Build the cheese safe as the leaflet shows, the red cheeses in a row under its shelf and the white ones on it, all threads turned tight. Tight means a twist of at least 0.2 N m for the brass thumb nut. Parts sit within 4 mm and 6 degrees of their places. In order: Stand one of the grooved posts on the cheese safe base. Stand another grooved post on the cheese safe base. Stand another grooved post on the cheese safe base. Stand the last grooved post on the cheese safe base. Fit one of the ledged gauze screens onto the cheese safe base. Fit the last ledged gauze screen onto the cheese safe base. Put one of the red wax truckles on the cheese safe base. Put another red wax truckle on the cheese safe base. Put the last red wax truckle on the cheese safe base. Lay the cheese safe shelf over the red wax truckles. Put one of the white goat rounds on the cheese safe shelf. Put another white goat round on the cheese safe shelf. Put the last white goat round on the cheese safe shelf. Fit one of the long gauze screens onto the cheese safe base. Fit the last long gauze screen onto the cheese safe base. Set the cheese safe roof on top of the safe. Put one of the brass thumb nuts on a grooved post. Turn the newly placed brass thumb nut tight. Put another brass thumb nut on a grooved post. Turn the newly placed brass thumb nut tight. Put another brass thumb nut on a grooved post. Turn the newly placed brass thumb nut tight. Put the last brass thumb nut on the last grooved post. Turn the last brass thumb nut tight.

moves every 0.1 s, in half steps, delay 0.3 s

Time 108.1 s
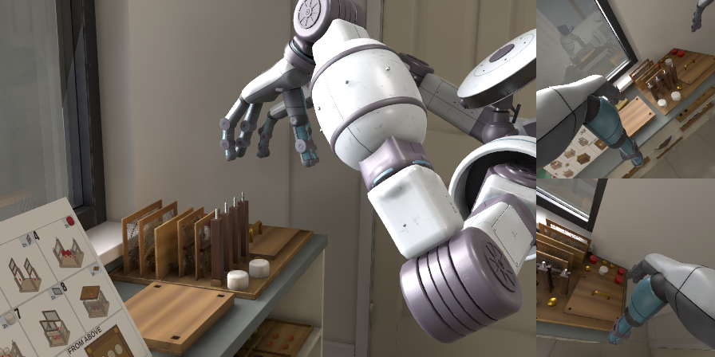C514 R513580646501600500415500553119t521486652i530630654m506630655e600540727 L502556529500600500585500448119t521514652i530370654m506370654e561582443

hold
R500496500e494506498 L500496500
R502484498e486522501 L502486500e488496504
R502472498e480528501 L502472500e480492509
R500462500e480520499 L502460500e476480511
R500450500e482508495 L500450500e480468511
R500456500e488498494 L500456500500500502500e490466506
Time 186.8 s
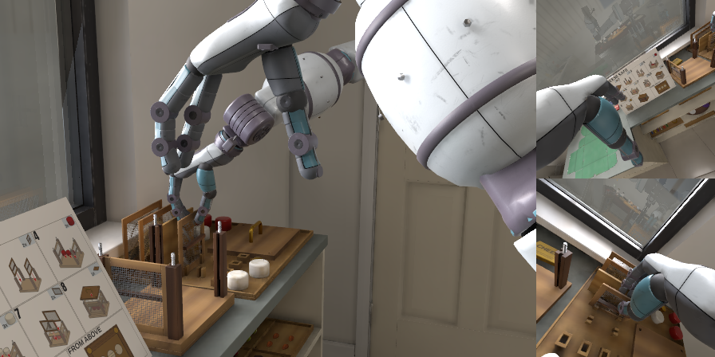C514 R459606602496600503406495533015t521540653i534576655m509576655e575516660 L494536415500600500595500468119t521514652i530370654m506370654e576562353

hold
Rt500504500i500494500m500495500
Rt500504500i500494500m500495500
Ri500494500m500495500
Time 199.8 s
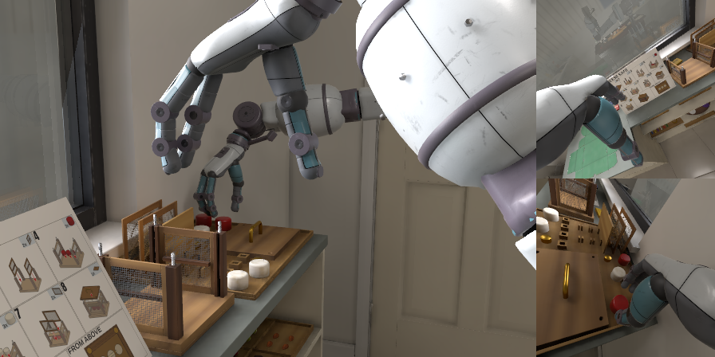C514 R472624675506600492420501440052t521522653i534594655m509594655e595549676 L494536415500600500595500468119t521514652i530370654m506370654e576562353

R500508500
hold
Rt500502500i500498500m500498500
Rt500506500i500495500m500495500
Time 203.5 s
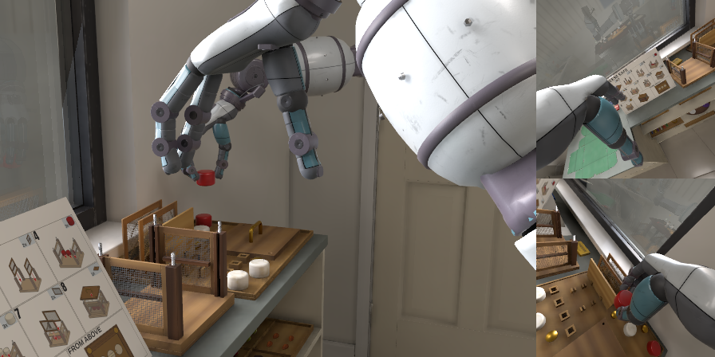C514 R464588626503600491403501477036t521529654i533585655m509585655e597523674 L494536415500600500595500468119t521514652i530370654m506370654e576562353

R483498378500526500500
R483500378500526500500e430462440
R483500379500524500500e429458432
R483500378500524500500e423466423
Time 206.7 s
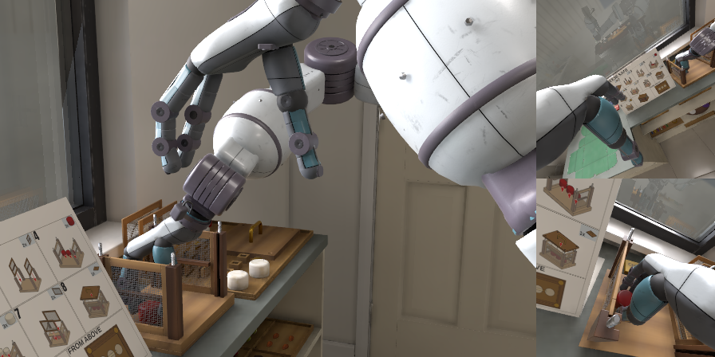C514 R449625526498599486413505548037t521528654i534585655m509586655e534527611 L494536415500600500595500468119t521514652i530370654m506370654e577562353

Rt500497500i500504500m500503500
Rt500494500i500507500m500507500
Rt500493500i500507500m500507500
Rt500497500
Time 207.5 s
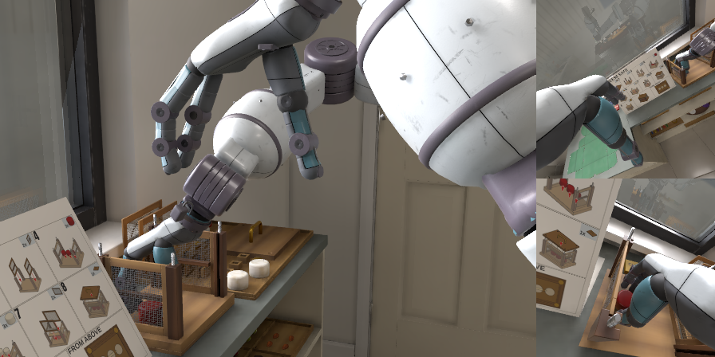C514 R449626526498599486413505548053t521521654i534594655m509594655e534527611 L494536415500600500595500468119t521514652i530370654m506370654e577562353

R500480500e503482501 Le498500501
R500454500e506468504
R501430502500496500500e513460512
R500414506500490500500e518454518
R501396523502484499500e531440533
R504390542502478499500e541438548
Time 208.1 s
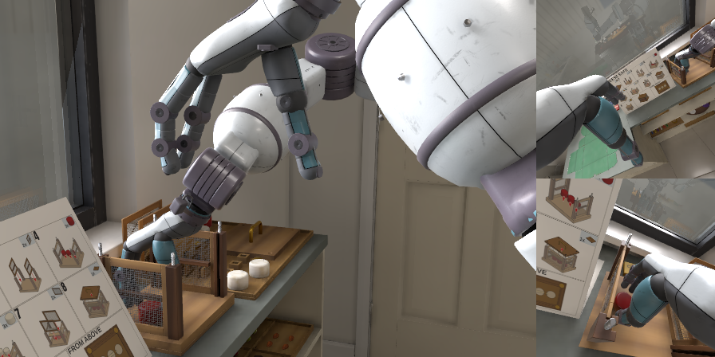C514 R449621526497599486413505548052t521521654i534594655m509594655e535524611 L494536415500600500595500468119t521514652i530370654m506370654e576562353

R504396568502474499500
R504414594504472498500
R506442614504472498500e566484594
R507464623503470501500e570498597
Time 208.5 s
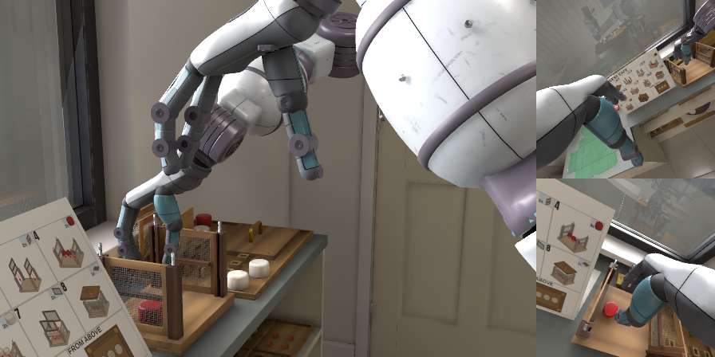C514 R450597532499599487407504536052t521521654i534594655m509594655e544509622 L494536415500600500595500468119t521514652i530370654m506370654e576562353

R506484627503468501500e569516595
R507494629503466501500e569524589
R506500631504466500500
R506498631504466500500
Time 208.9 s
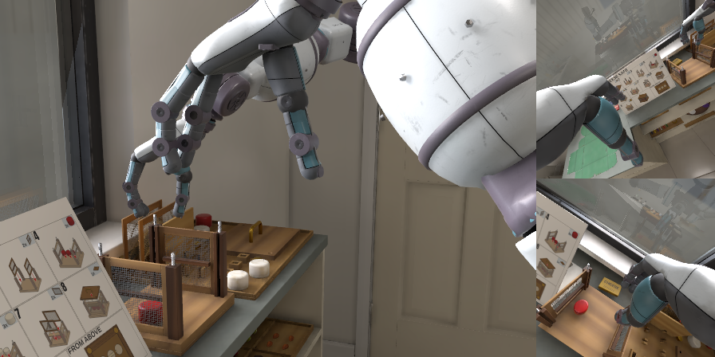C514 R451586553502599490402503518052t521521654i534594655m509594655e555508637 L494536415500600500595500468119t521514652i530370654m506370654e576562353

R507502629504468500500e561540566
R507500629503468503500e558536556
R507500629503466503500e555540551
R506500631503466503500e548544543
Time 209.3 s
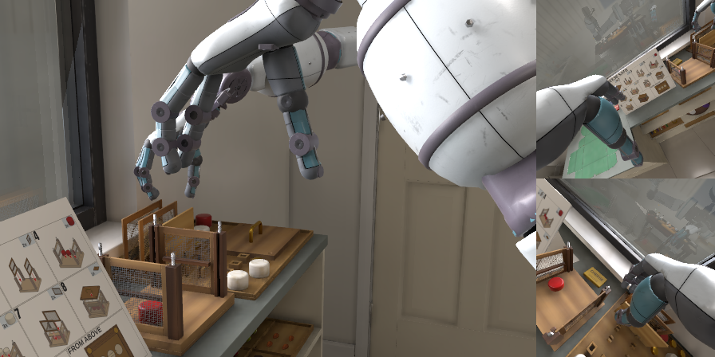C514 R452586581504600493400503492052t521521654i534594655m509594655e569515655 L494536415500600500595500468119t521514652i530370654m506370654e576562353

R506500631505468502500e538544534
R506500631505470502500e533540528
R507500629503472503500e524538521
R509504628503474501500e517534515
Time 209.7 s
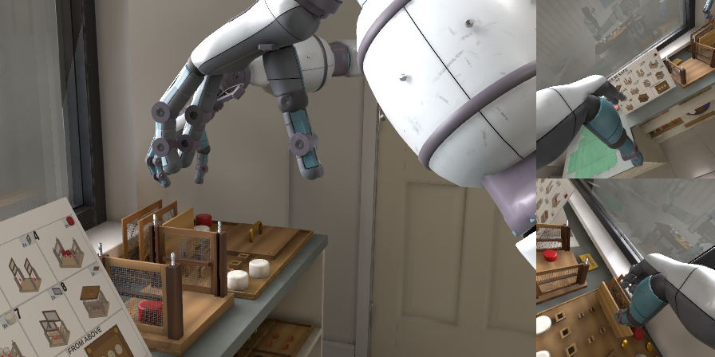C514 R454586609503600496405501468052t521521654i534594655m509594655e581523666 L494536415500600500595500468119t521514652i530370654m506370654e576562353

R507502629503478501500e510530509
R507506629503480501500e502528504
R507518629503488501500e496526502
R507536623503494501500e491524499
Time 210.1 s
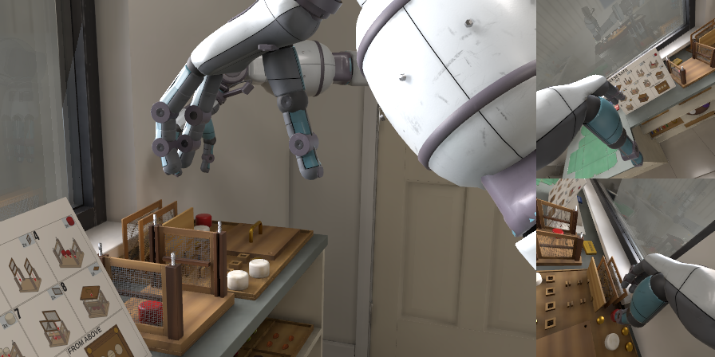C514 R456586640501600498415500447052t521521654i534594655m509594655e587533672 L494536415500600500595500468119t521514652i530370654m506370654e576562353

R506558610
R504580595
R503604572
R500614548504502498500e484548492
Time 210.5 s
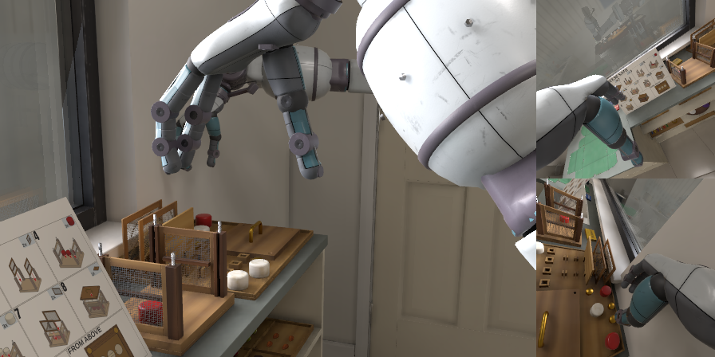C514 R457589664500600498420499440052t521521654i534594655m509594655e587538672 L494536415500600500595500468119t521514652i530370654m506370654e576562353

R499604524e488540492
R499582509e493534494
R501548502
R502518499
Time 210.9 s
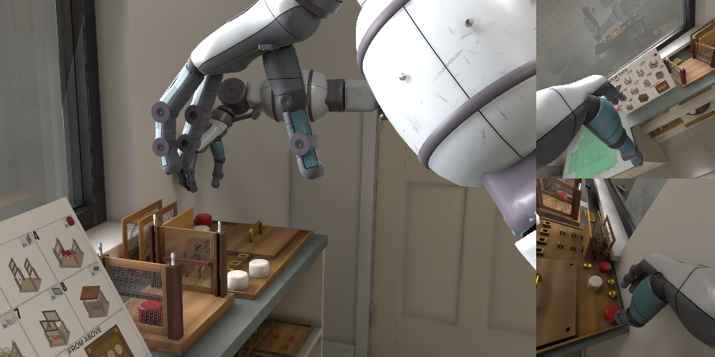C514 R458610680501600499420500440052t521521654i534594655m509594655e584548670 L494536415500600500595500468119t521514652i530370654m506370654e576562353

hold
R500500500
hold
hold
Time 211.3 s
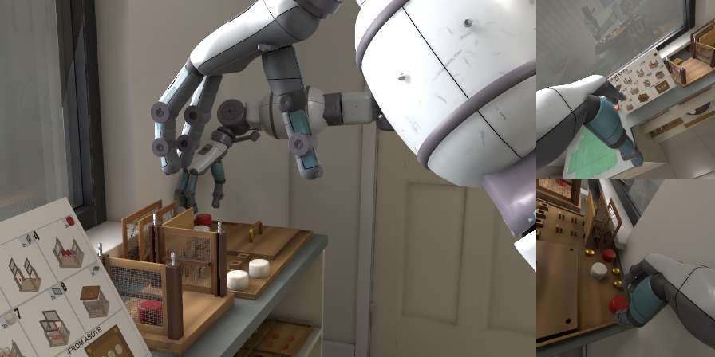C514 R458622682501600499420500440052t521521654i534594655m509594655e583553669 L494536415500600500595500468119t521514652i530370654m506370654e576562353

R498518501
R496534502
R496544502
R498538501
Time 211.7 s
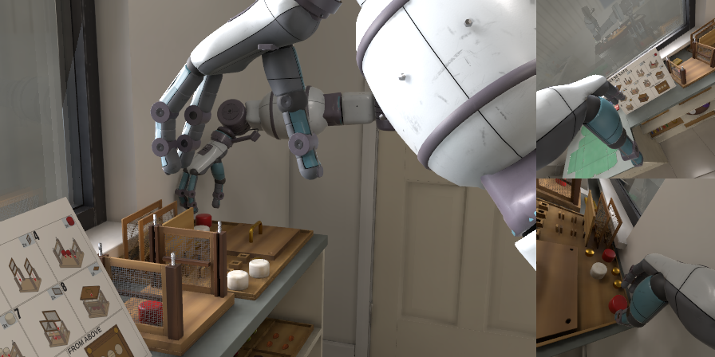C514 R458623682501600500420500440052t521521654i534594655m509594655e582554669 L494536415500600500595500468119t521514652i530370654m506370654e576562353

R500524500
R500508500
hold
Rt500505500i500498500m500497500
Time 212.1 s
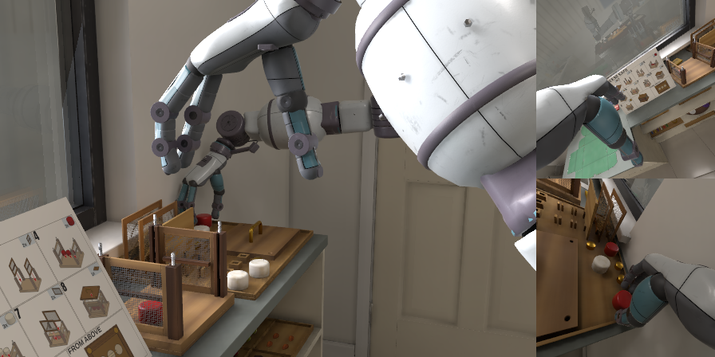C514 R458630682501600500420501440052t521521654i534594655m509594655e581558668 L494536415500600500595500468119t521514652i530370654m506370654e576562353

Rt500508500i500494500m500494500
hold
Rt500506500i500494500m500494500
Rt500506500i500494500m500494500
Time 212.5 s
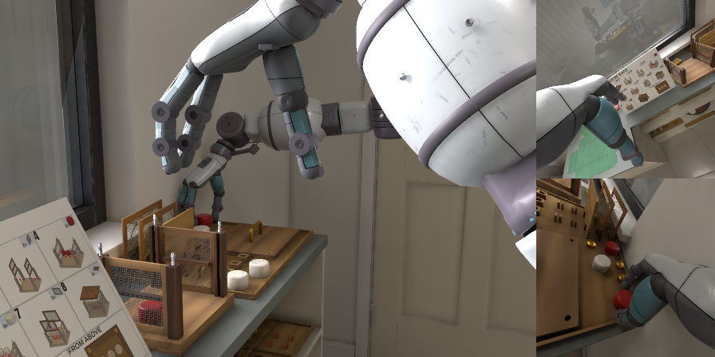C514 R458631682501600500420500440049t521523654i534593655m509593655e581558668 L494536415500600500595500468119t521514652i530370654m506370654e576562353

Rt500501500i500494500m500494500
Rt500503499i499499500m500498499
Rt500507498i499498499m500498498
Ri499499499
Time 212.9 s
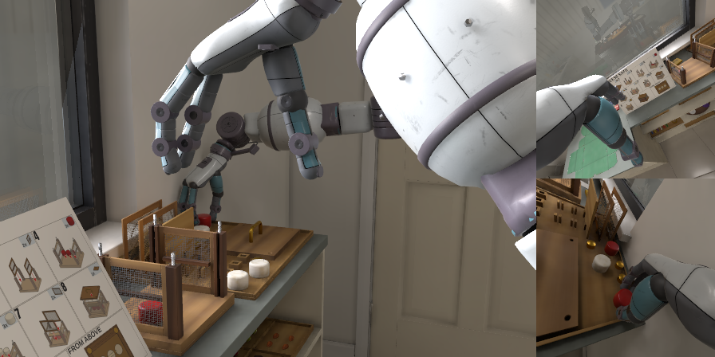C514 R457630682501600500420500440037t521529654i534586655m509586656e581558668 L494536415500600500595500468119t521514652i530370654m506370654e576562353

R500494500t501508499i500496499m500497499
R500488500m500496499
R500478500
R502474499
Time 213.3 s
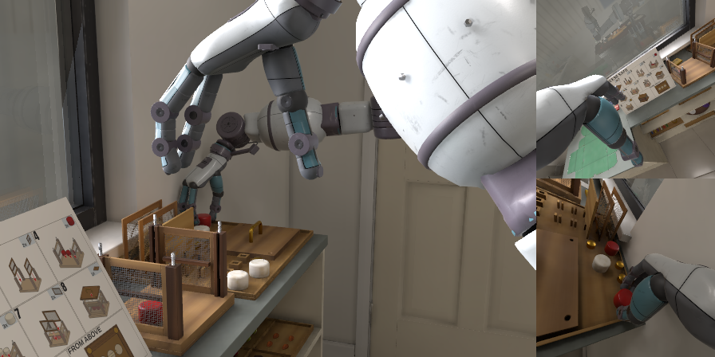C514 R457630682501600500420500440036t521530653i534587655m509586655e581558668 L494536415500600500595500468119t521514652i530370654m506370654e576562353

R502480499e502484504
R500492500
hold
hold
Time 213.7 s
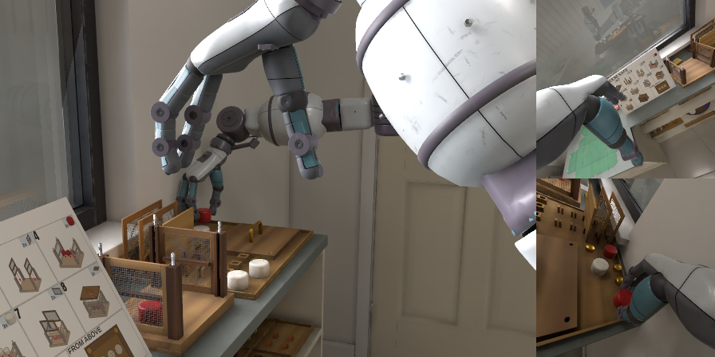C514 R458626682501600500420500440036t521530654i534586655m509586655e582556669 L494536415500600500595500468119t521514652i530370654m506370654e576562353

hold
hold
R500470500500502500500
R501438497500504500500
R501406493500508500500
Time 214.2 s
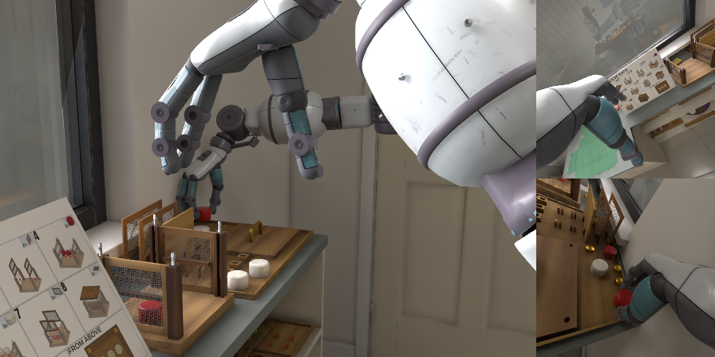C514 R458626682501600500420500440036t521530654i534586655m509586655e581555669 L494536415500600500595500468119t521514652i530370654m506370654e576562353

R500394485499512498500e520440511
R501384470500514500500
R499390451500516500500
R498408427500516500500e526446511
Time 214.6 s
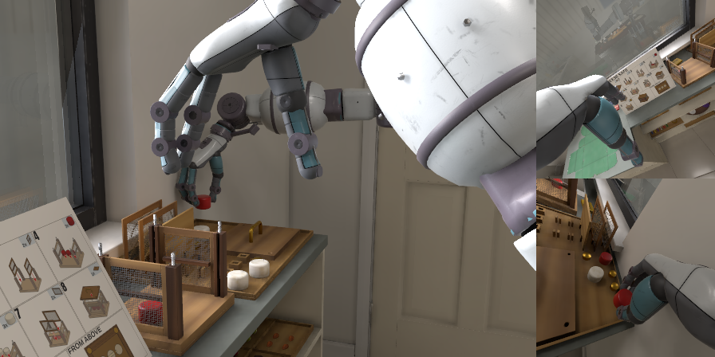C514 R458611681501600500417501444036t521530654i534586655m509586655e585546671 L494536415500600500595500468119t521514652i530370654m506370654e576562353

R497426408498516501500e523450508
R497448391498518501500e519456505
R498468384497520499500e512464502
R498482378497520499500e502464495
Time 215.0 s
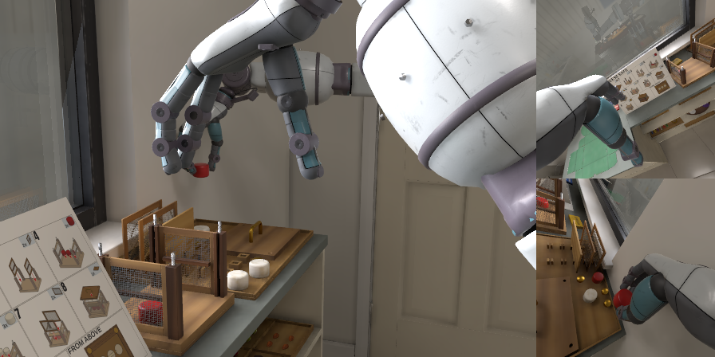C514 R457592671501600500412501453036t521530654i534586655m509586655e589537673 L494536415500600500595500468119t521514652i530370654m506370654e576562353

R497494376497520499500e496464491
R497498376500520500500
R497496376500520500500
R499502375498520501500e469468476
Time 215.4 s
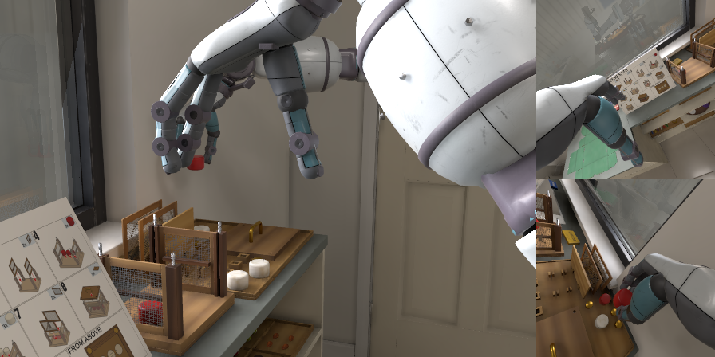C514 R457584644502600500405501468036t521530654i534586655m509586655e591526673 L494536415500600500595500468119t521514652i530370654m506370654e576562353

R497502376498520501500e459462467
R497498376497522499500e454458461
R497502376499522498500
R497498376500520500500
